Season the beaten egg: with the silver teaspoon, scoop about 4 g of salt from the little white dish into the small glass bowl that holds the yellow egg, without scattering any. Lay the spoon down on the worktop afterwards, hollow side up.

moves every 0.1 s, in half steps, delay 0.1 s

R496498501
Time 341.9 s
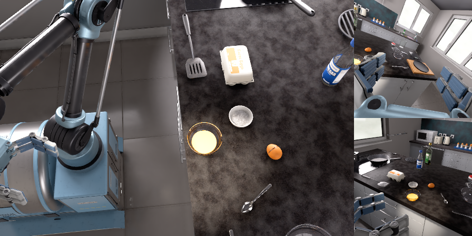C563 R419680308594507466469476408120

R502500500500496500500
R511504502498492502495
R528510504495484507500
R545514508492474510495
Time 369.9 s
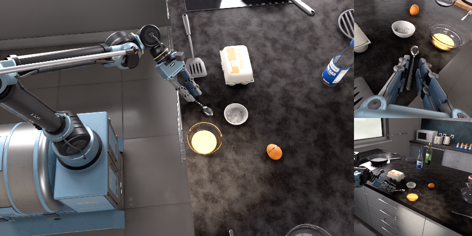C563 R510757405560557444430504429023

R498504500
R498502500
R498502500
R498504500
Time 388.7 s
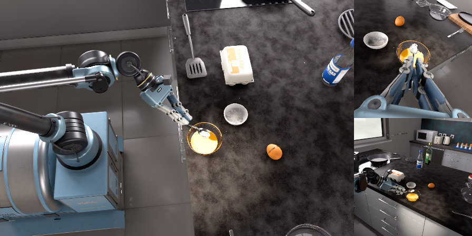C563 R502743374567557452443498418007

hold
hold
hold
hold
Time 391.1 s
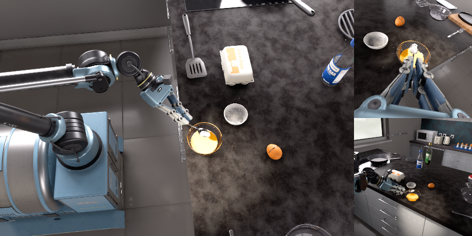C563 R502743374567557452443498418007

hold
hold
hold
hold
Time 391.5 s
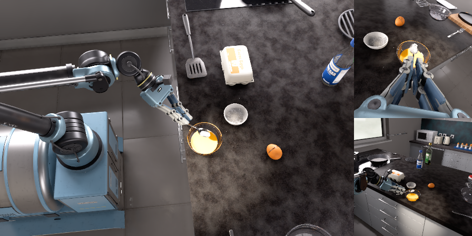C563 R502743374567557452443498418007

hold
hold
hold
hold
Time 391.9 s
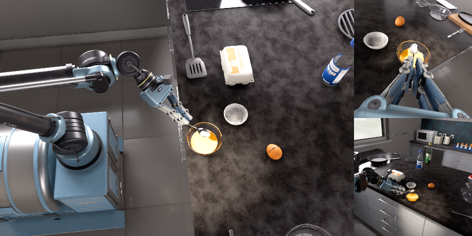C563 R502743374567557452443498418007

hold
hold
hold
hold
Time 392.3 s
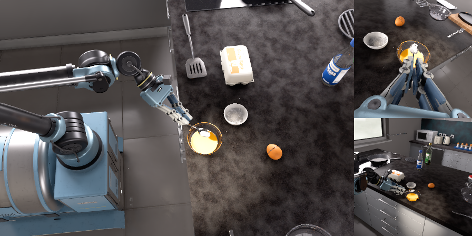C563 R502743374567557452443498418007

hold
hold
hold
hold
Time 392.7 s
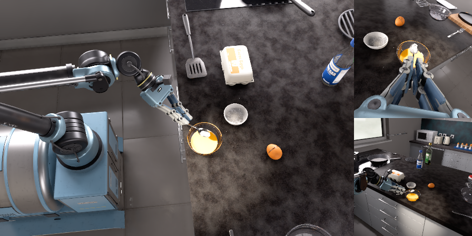C563 R502743374567557452443498418007

hold
hold
hold
hold
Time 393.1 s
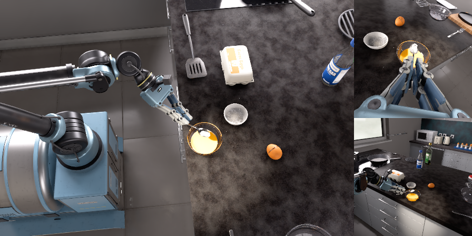C563 R502743374567557452443498418007

hold
hold
hold
hold
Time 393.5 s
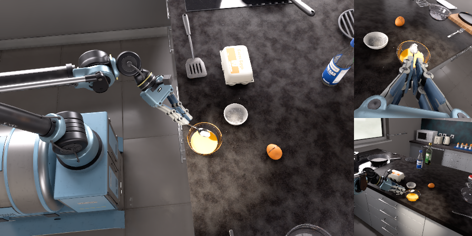C563 R502743374567557452443498418007

hold
hold
hold
hold
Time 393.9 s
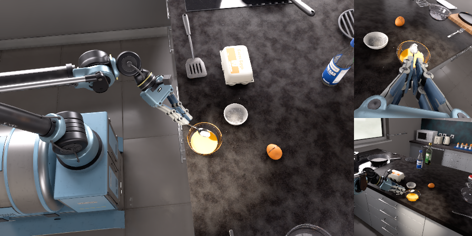C563 R502743374567557452443498418007

hold
hold
hold
R498496500511500502500
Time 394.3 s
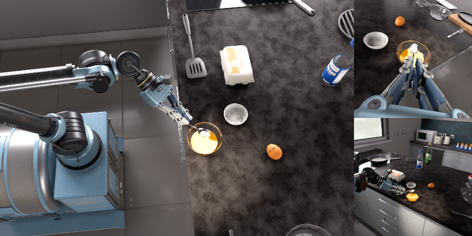C563 R502743374567557452443498418007

R500492500523502501500
R502490500540506503500
R504486499554508504500
R505486495562510505500
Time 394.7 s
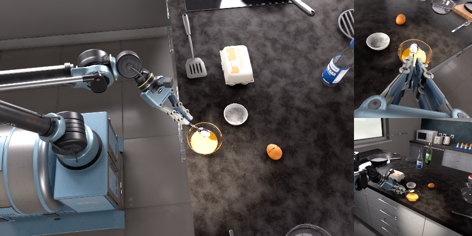C563 R502743374565564460441509420007

R506486490566512504500
R506488488568518501500
R503490485567522497500
R499496486565528490500
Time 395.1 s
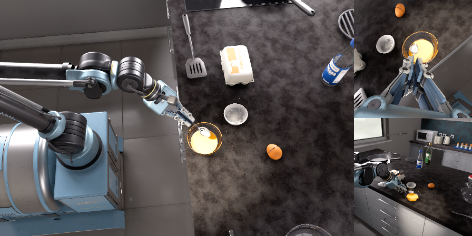C563 R504741372561578487434541437007

R495500487565536479500
R490504490567542471500
R488504490566544467500
R488506492562544468500
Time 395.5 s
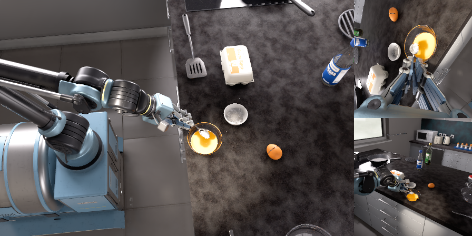C563 R504741370570571507432570480007

R490504494555540471500
R493500495536528480500
R498490492514514489500
R508472480484500502500
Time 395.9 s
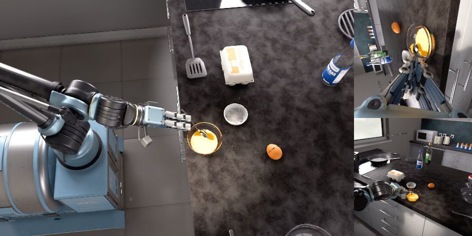C563 R502742368585552509448582525007

R517460467461490511500
R526464453446484516500
R532478442440480517500
R534492431436480518500
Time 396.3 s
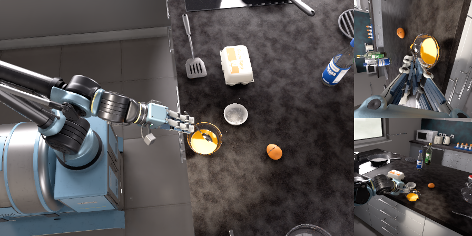C563 R506736363582557501443582506007

R535500427436480518500
R535506427436480518500
R534510425436480518500
R534518421434480519500
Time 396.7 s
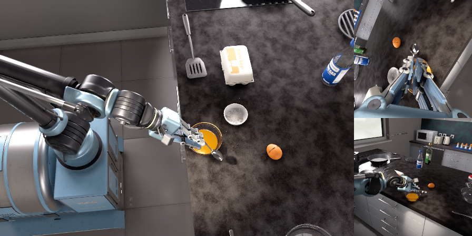C563 R513736349575565486435567463007

R533526419434480519500
R533538417434482519500
R533544417436482518500
R530550422442482515500
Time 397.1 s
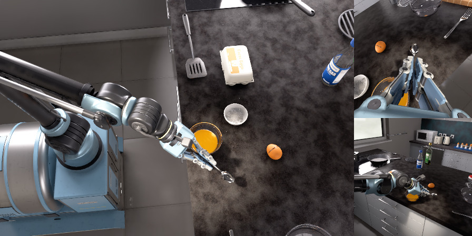C563 R520741333569564467436534431007

R525552429452484513500
R515552449467490509500
R509548467483496506500
R501538485
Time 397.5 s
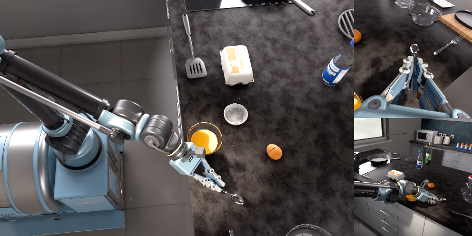C563 R526752319568557454443503418007

R501528494
R498516498
R498508500
hold
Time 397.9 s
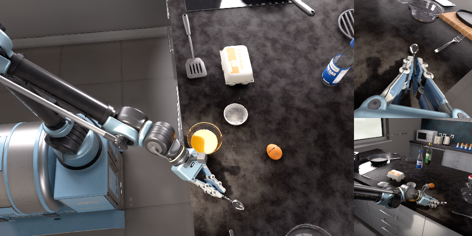C563 R527759317568556453443500418007

R498498500500500500509
R498498498
hold
hold
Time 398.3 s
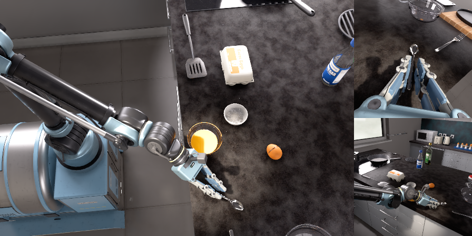C563 R527759317568557453443500418016

R498496498500500500510
hold
hold
hold
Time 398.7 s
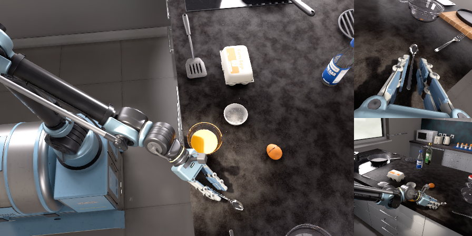C563 R527759317568557453443500418026

hold
R498494500
R498488500500500500503
R498480500
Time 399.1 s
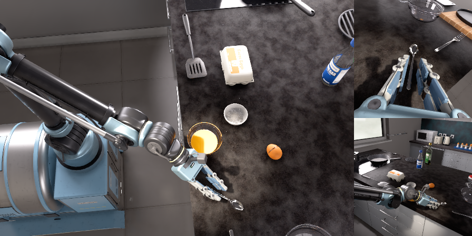C563 R527759317568557453443500418026

R496470501500500500512
R492456502
R485444505500500500514
R480430511
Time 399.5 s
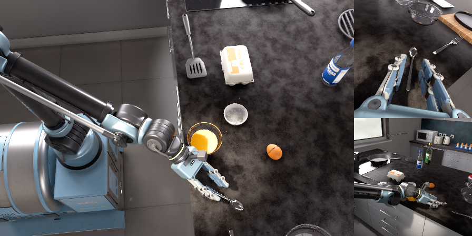C563 R526754317567557453443499418038

R477422515500500498516
R475420516
R476426513500500498507
R481444508
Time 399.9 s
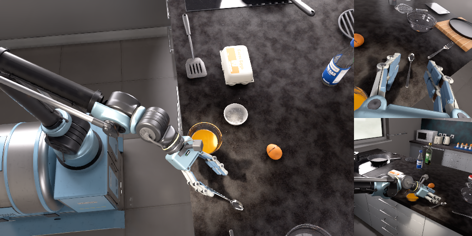C563 R522739320567557453443500418065

R487464505
R492482502
hold
hold
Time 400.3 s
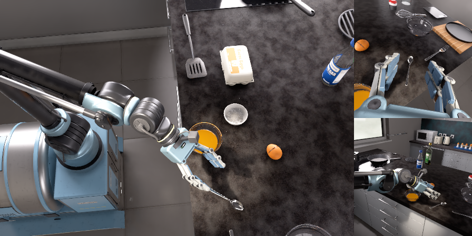C563 R520731322567557453443500418070

hold
hold
hold
hold
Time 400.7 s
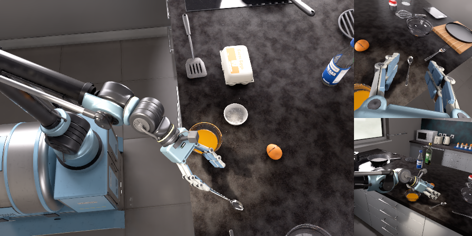C563 R520731322568556453443500418070

hold
hold
hold
hold
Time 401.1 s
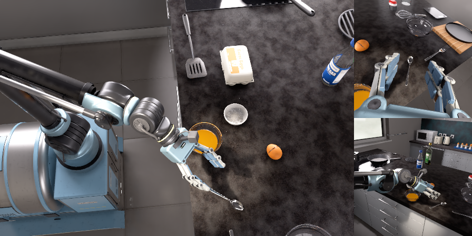C563 R520731322568556453443500418070

hold
hold
hold
hold
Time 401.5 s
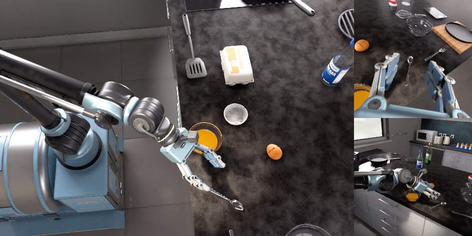C563 R520731322568556453443500418070

hold
hold
hold
hold
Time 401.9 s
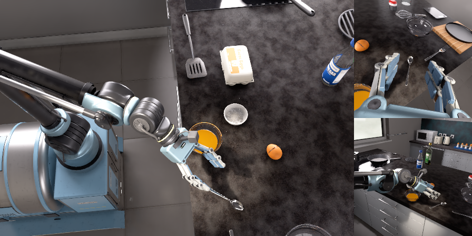C563 R520731322568556453443500418070

hold
hold
hold
hold
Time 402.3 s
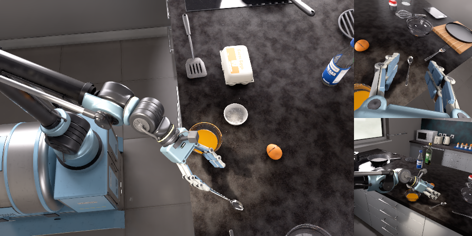C563 R520731322568556453443500418070

hold
hold
hold
hold
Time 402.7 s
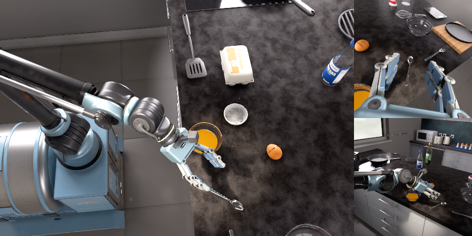C563 R520731322568556453443500418070

hold
hold
hold
hold
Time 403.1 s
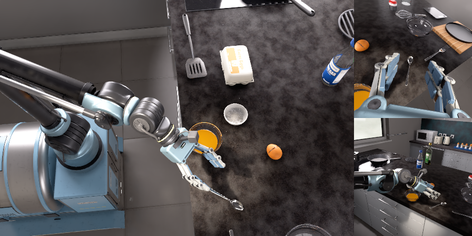C563 R520731322568556453443500418070

hold
hold
hold
hold
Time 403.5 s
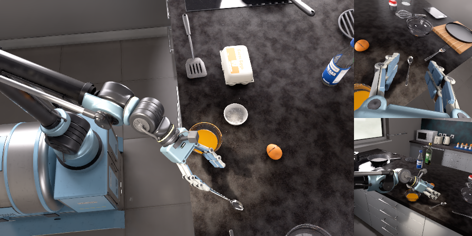C563 R520731322568556453443500418070

hold
hold
hold
hold
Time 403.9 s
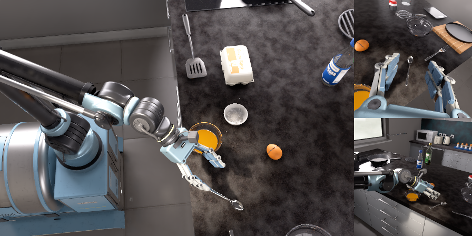C563 R520731322568556453443500418070

hold
hold
hold
hold
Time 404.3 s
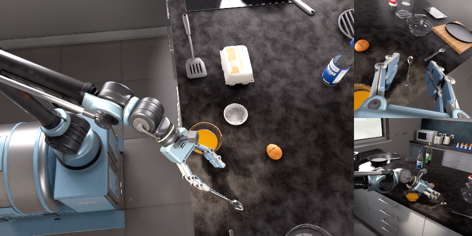C563 R520731322568556453443500418070

hold
hold
hold
hold
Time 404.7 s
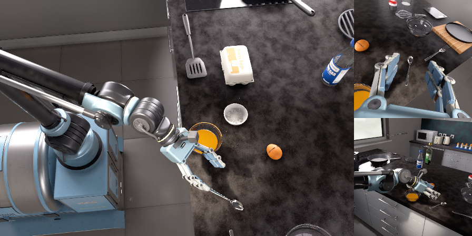C563 R520731322568556453443500418070

hold
hold
hold
hold
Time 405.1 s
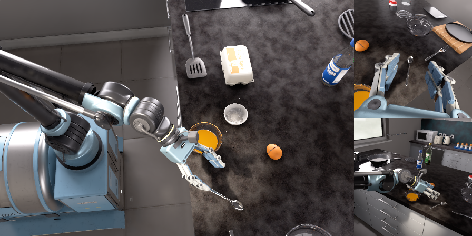C563 R520731322568556453443500418070

done
